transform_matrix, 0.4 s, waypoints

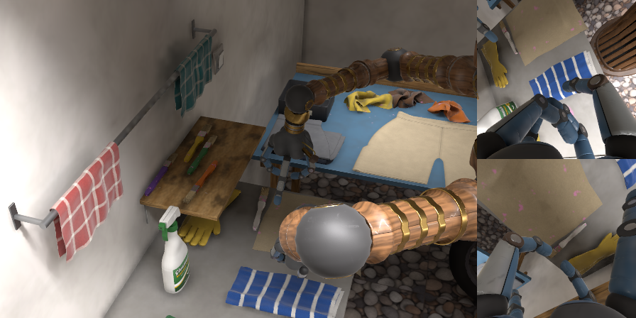R 621 -221 1072, 11 1 -99, 99 9 11, 30, tips 0 -25 163, 146 0 157, 0 25 163, -143 0 160. L 487 140 1099, 14 -45 -88, -95 -30 0, 38, tips 0 30 175, -27 0 110, 0 -27 179, 12 0 140. Base. Camera 279 1205 2206, 27 -76 -59, -95 -32 -1
right matrix: -0.088 0.990 0.110 0.621 0.996 0.087 0.009 -0.221 -0.001 0.111 -0.994 1.072; gripper: 0.030; thumb: 0.000 -0.025 0.163; index: 0.146 0.000 0.157; middle: 0.000 0.025 0.163; ring: -0.143 0.000 0.160
left matrix: 0.267 -0.953 0.143 0.487 -0.839 -0.303 -0.452 0.140 0.474 0.001 -0.880 1.099; gripper: 0.038; thumb: 0.000 0.030 0.175; index: -0.027 0.000 0.110; middle: 0.000 -0.027 0.179; ring: 0.012 0.000 0.140
base: 0.000 0.000 0.000

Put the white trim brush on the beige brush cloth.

right matrix: -0.078 0.990 0.113 0.621 0.997 0.078 0.008 -0.221 -0.001 0.114 -0.994 1.056; thumb: 0.000 -0.024 0.163; middle: 0.000 0.025 0.162; ring: -0.147 0.000 0.156
left matrix: 0.267 -0.953 0.143 0.487 -0.839 -0.303 -0.453 0.141 0.475 0.001 -0.880 1.099; index: -0.026 0.000 0.114; middle: 0.000 -0.028 0.179; ring: 0.018 0.000 0.129
